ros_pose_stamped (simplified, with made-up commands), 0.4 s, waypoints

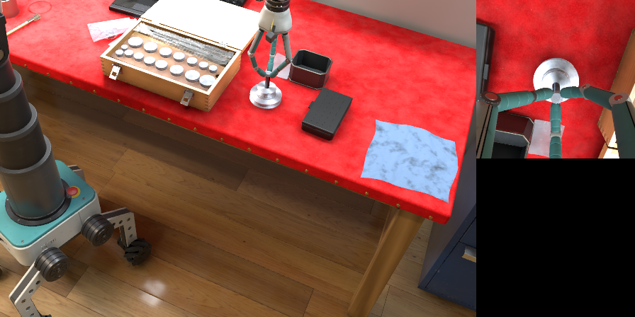R 540 -429 94, 1 -1 -100, 0 100 -1, 13, tips 0 -11 199, 11 7 199, -12 7 199. Base. Camera -362 -1044 988, 52 40 -76, 66 -75 6
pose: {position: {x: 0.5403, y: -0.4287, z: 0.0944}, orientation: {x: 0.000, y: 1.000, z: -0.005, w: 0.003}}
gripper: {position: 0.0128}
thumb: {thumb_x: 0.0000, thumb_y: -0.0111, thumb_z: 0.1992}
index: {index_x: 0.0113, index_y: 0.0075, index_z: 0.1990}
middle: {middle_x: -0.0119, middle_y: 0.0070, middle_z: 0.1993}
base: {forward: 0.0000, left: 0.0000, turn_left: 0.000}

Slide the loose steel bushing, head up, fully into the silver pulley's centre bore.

pose: {position: {x: 0.5403, y: -0.4301, z: 0.0772}, orientation: {x: 0.000, y: 1.000, z: -0.005, w: 0.004}}
gripper: {position: 0.0000}
thumb: {thumb_x: 0.0000, thumb_y: -0.0077, thumb_z: 0.1981}
index: {index_x: 0.0066, index_y: 0.0044, index_z: 0.1972}
middle: {middle_x: -0.0058, middle_y: 0.0045, middle_z: 0.1973}
base: {forward: -0.0001, left: 0.0000, turn_left: 0.000}
